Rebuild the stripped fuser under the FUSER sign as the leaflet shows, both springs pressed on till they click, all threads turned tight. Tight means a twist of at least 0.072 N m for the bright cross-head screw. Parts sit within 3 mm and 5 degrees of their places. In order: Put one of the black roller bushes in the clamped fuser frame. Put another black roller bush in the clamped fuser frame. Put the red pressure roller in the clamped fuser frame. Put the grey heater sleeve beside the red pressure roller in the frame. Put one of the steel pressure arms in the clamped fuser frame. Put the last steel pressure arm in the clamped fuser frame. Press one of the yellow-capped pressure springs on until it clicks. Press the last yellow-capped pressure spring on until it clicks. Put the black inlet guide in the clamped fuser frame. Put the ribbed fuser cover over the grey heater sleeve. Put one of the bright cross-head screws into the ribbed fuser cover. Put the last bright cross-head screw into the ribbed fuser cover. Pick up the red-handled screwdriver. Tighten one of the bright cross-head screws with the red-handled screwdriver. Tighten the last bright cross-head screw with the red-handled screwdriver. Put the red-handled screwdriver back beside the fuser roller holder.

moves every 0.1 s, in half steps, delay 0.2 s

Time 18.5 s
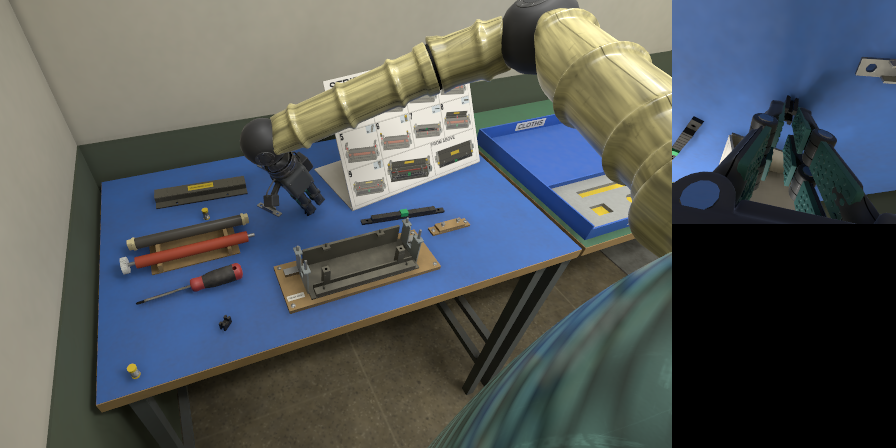C544 R489657433535588531433500574011e576553410

hold
R500482500500496500500
R505462497500488500500
R523434486500472500500e558462498
R544418474500454500500e593452493
R567418461500446500500e624450485
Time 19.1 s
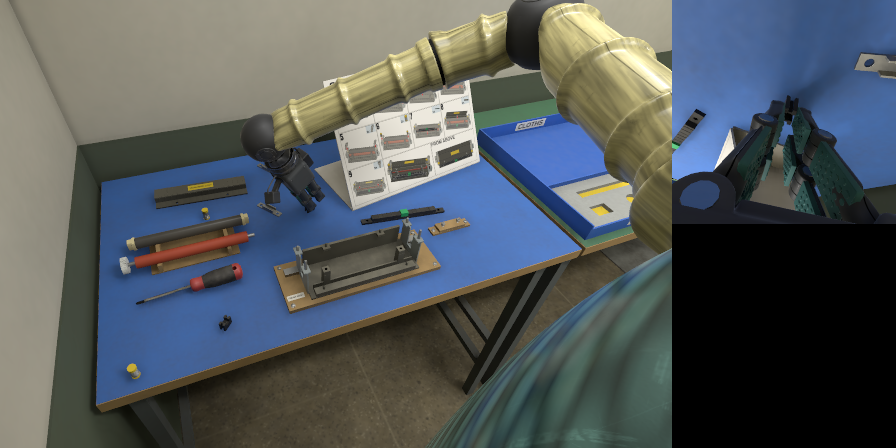C544 R489654433533588533430500571011e578550410

R586432453500446498500e638462476
R593446446498446498500e648478466
R598456443498446498500e661492454
R597466445498448500500
R591476447498452500500
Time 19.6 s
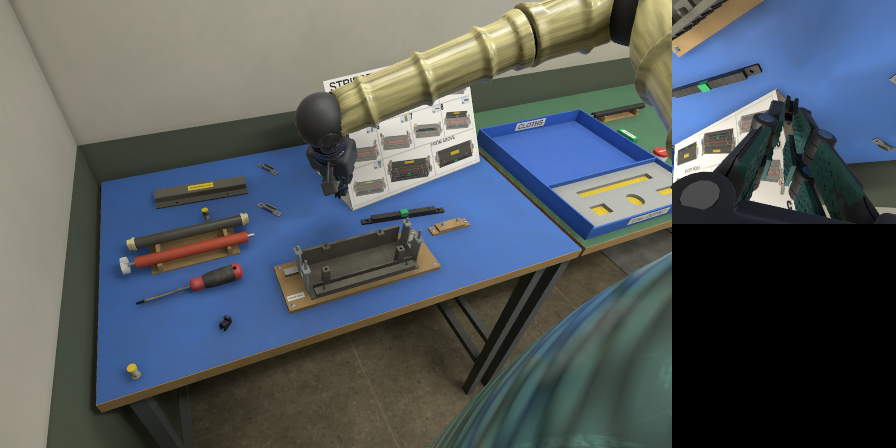C544 R508634422514588545405499530011e612539406

R584484450498456498500
R579490453500456498500
R572494458500458500500
R556502467500462500500
R536514477500468500500
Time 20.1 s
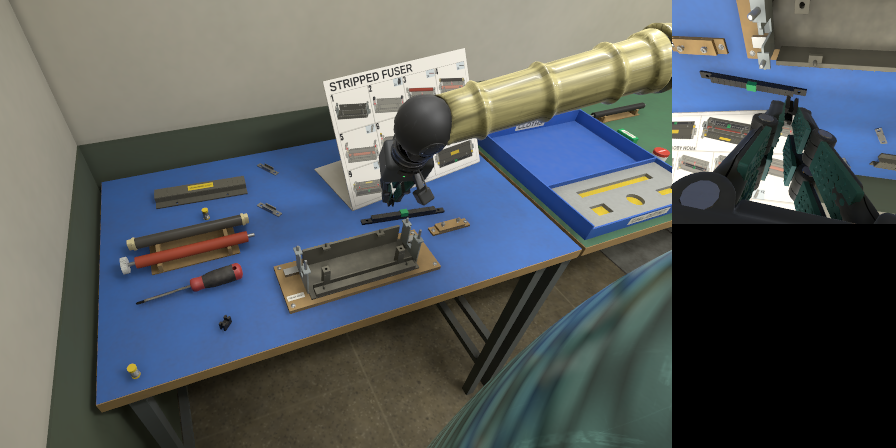C544 R532627409492588547401500485011e653545387

R514526491500482498500
R503530496
R498518500
hold
R502500498
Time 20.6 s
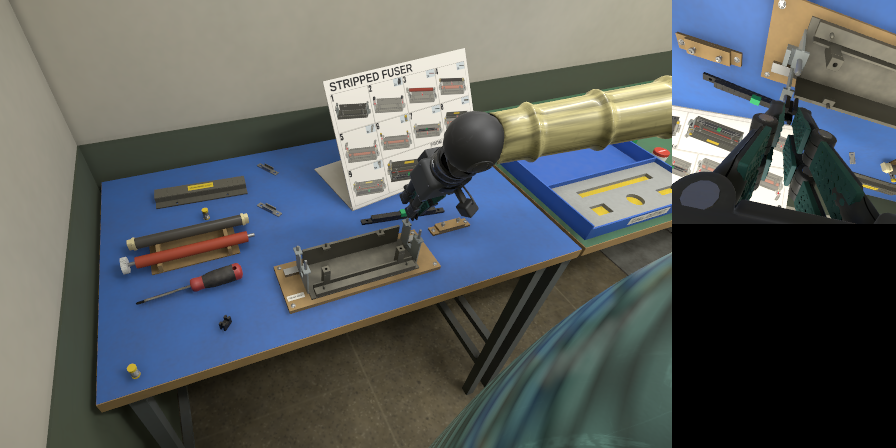C544 R541632404482588544407500462011e668552375

hold
hold
R498500500
hold
R498500500
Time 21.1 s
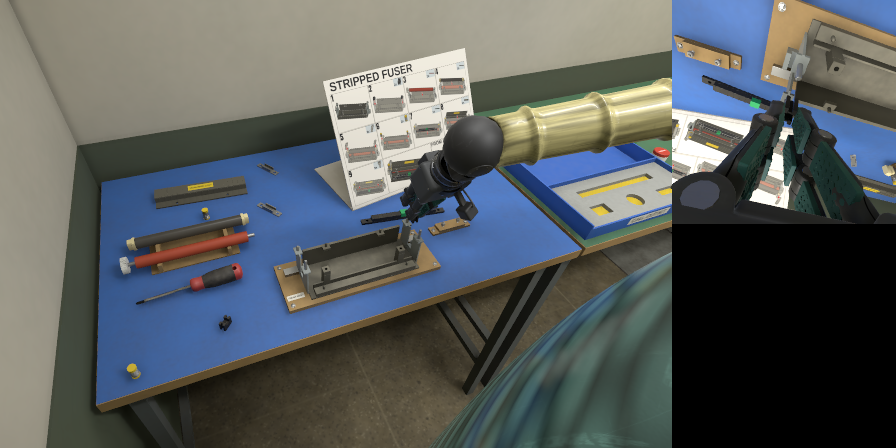C544 R541633404482588544407500463011e668552375

hold
hold
hold
R503502495500498500500
R506508491
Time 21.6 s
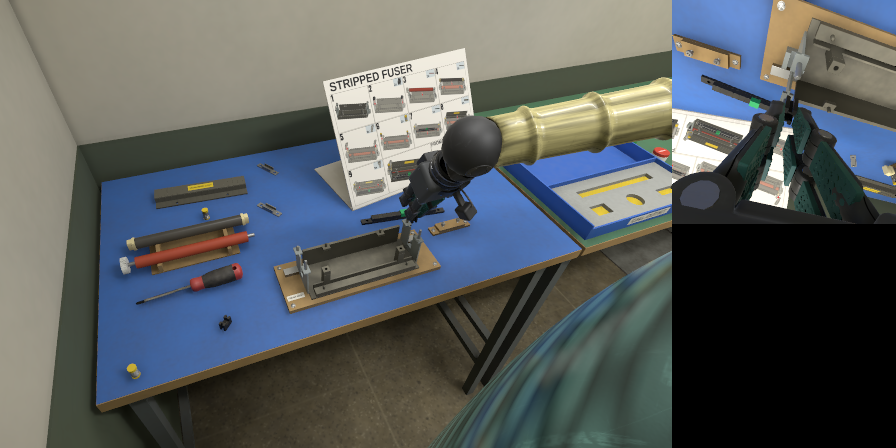C544 R541633404482588544407500463011e668552375

R506520493500498500500
R503528496
R498528498
R498522500
R500524498
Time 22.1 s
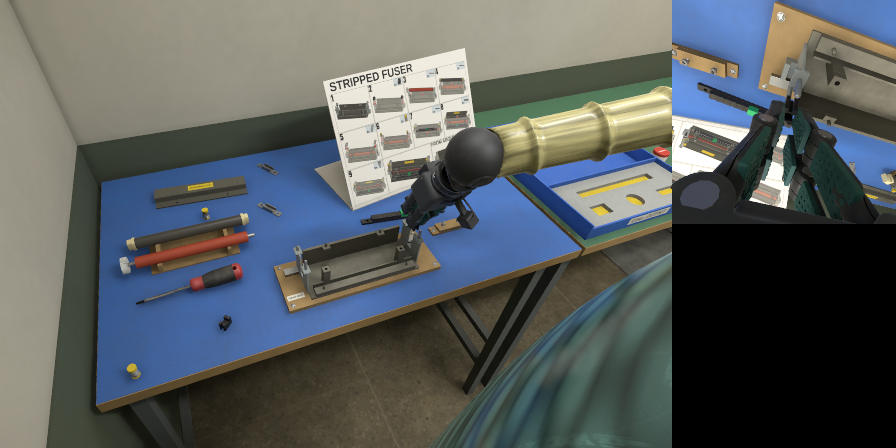C544 R542638403482588544408500461011e668553375

R500526498
R500522500
R500518500
hold
R498506500
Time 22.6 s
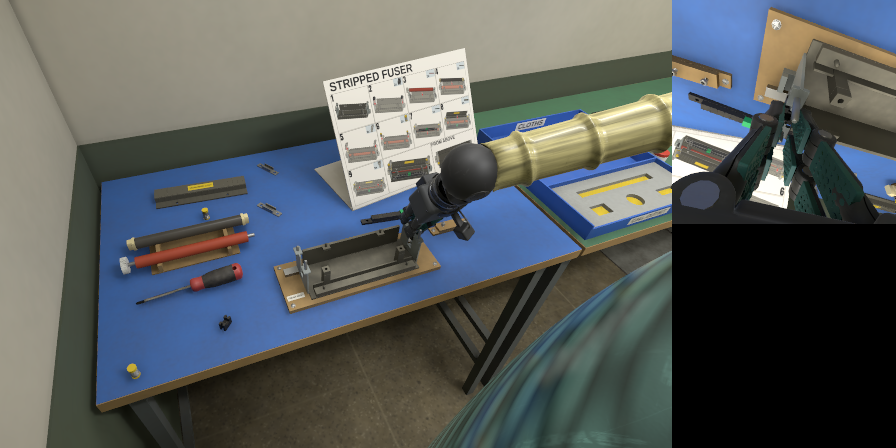C544 R542644403482588544408500461011e666553377

hold
hold
R500504498502500500510
R500500500
R498500498
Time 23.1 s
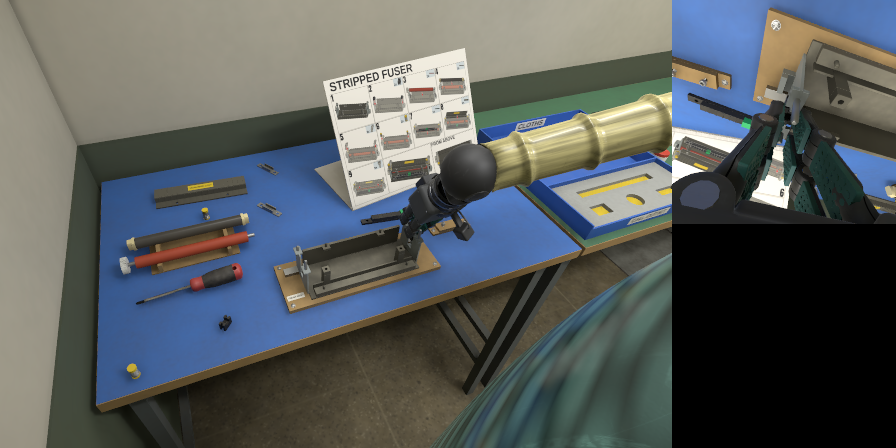C544 R542644403482588544408500462011e666553377

hold
R498498498
hold
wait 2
R500482500
R500464500500498500500
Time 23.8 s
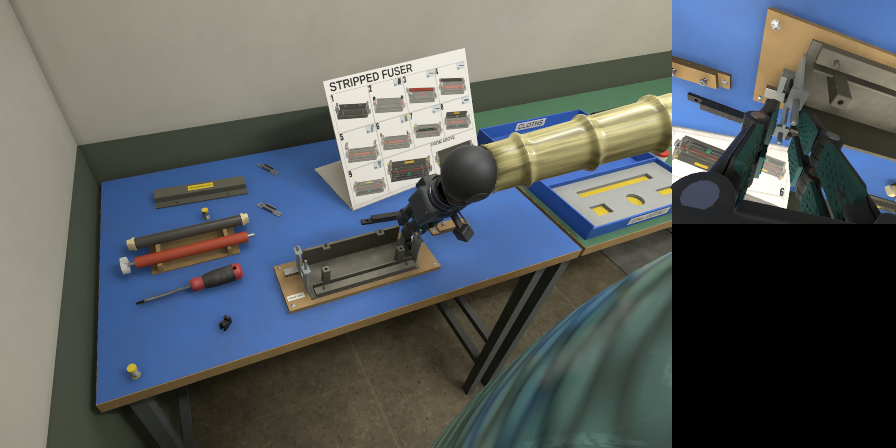C544 R542644403482588544408500461021e666553377

R498448500500494500500
R494440499500488500509
R475450493500470500500
R455468482500452500500
R430478473500440500500
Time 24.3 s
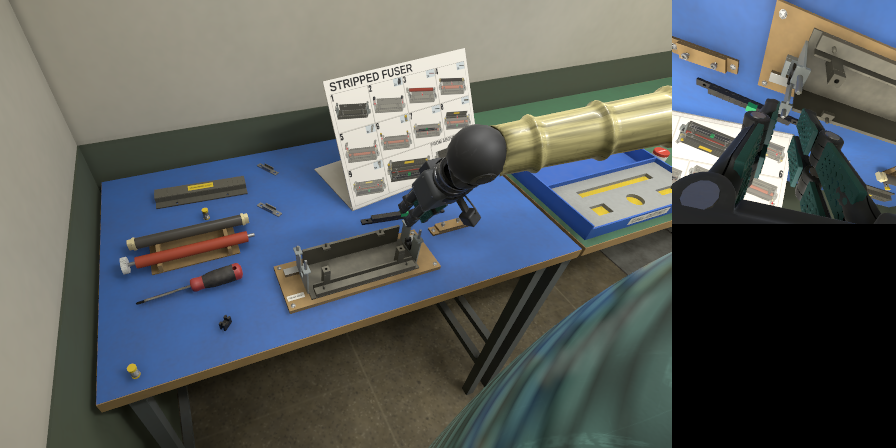C544 R542634403479588543410500457022e670554373

R410486463500434500500
R397492454500434500500
R394496449500434500500
R393500445500434500500
R393504443500434502500
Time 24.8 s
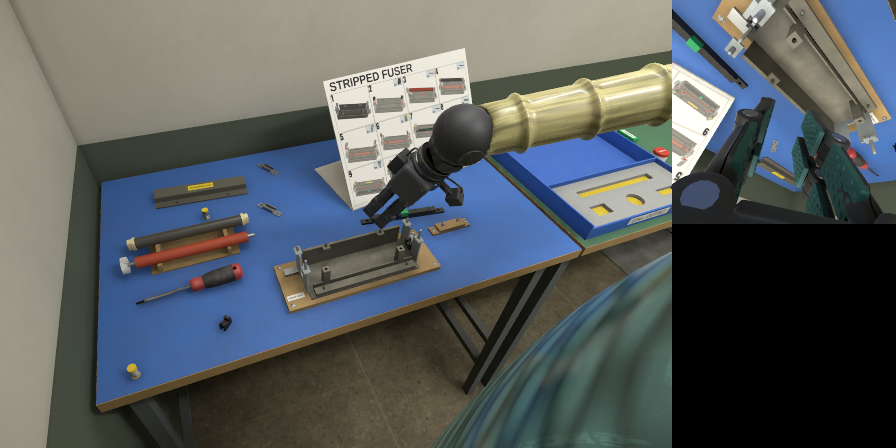C544 R522628394461588527445501416030e662548381

R392508441500434502500
R392510439500434500500
R394514439498434500500e360460554
R395518437498432500500e357472548
R397522436500432500500e355486541
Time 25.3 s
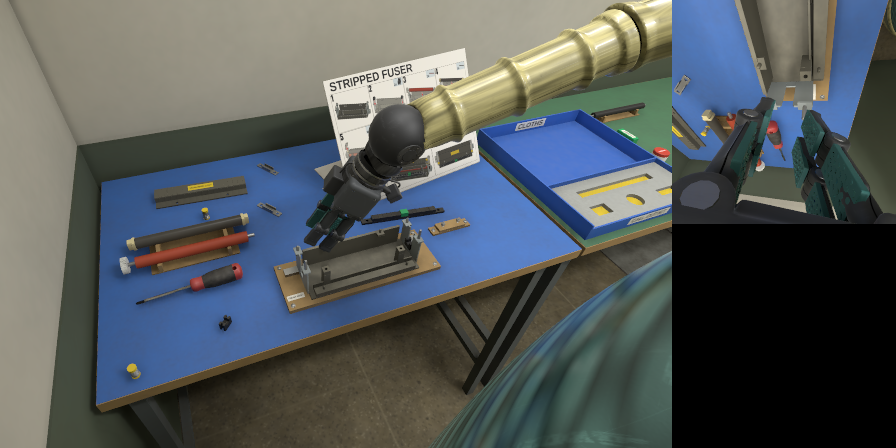C544 R494630378453588499504501400030e631534398

R399526436500432502500e356504533
R403532437500432502500e362524526
R409538438500432500500e365544521
R422548443500434500500e376558515
R436554452498436500500e386564507
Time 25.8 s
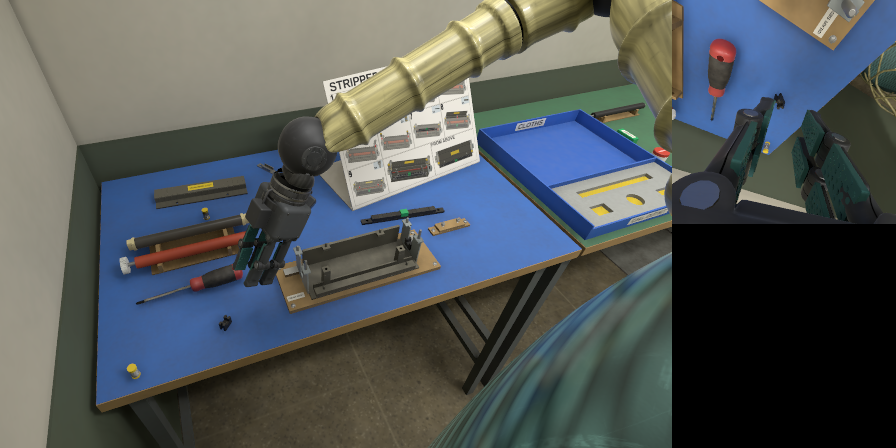C544 R467636361463588471563501422030e591532408

R461550469498450500500e422554502
R483538484500466502500e459538502
R495518495502484502500e485518501
Re496506499
R500502498500500500500
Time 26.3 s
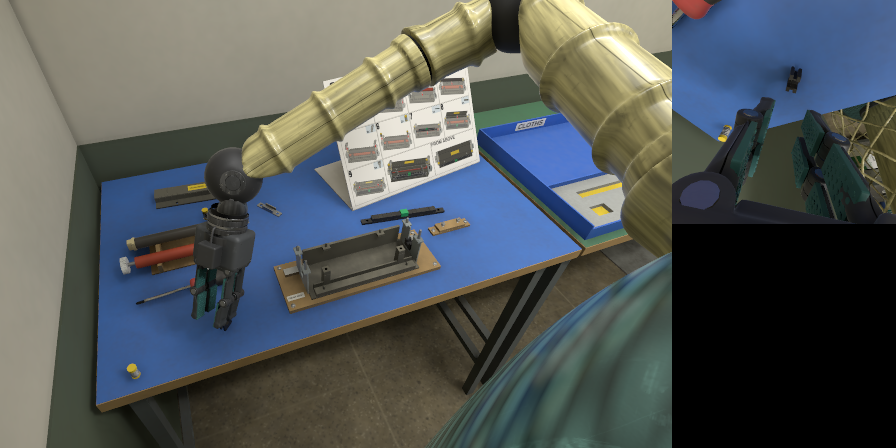C544 R453648351482588456593500463030e566545410

hold
hold
hold
hold
R502500502
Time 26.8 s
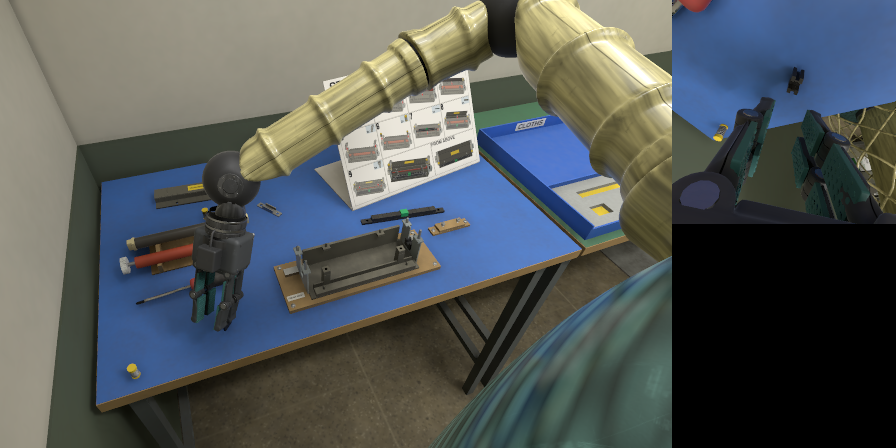C544 R453649350483588456594501465030e566546410

hold
hold
hold
R503510505
R506520511
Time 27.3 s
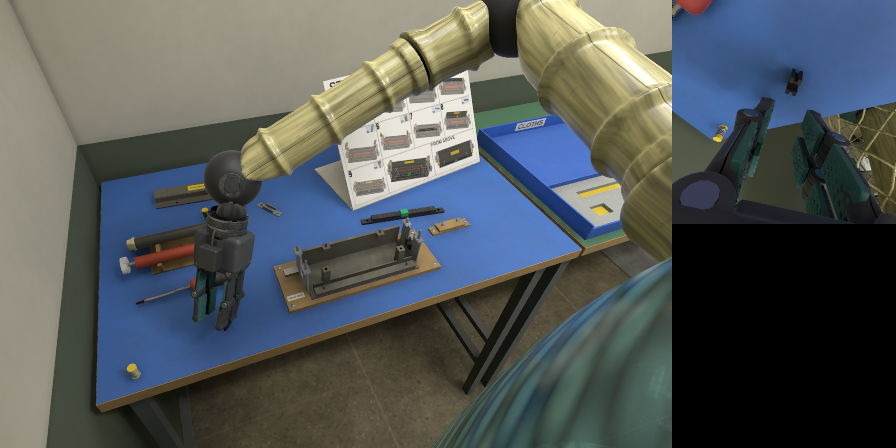C544 R453649351483588456594501465030e566546410

R505526513
R502528509
R502526502
R500522500
hold
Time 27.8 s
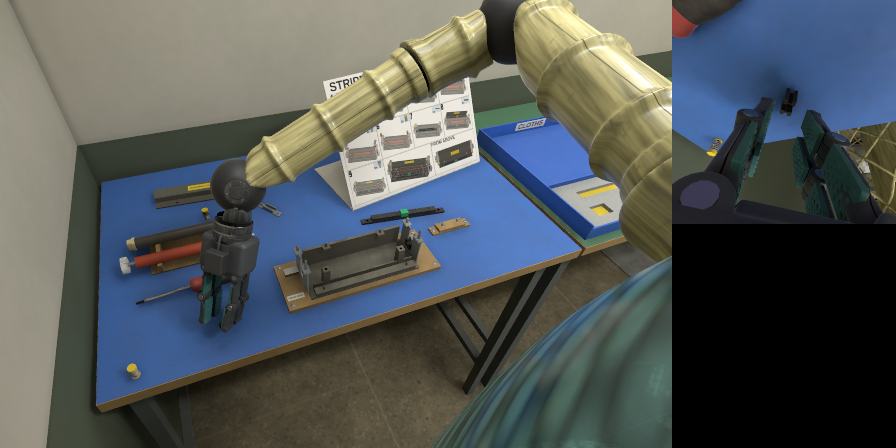C544 R454655353483588456594501465030e566549410

hold
R500500500500500500478
hold
hold
hold
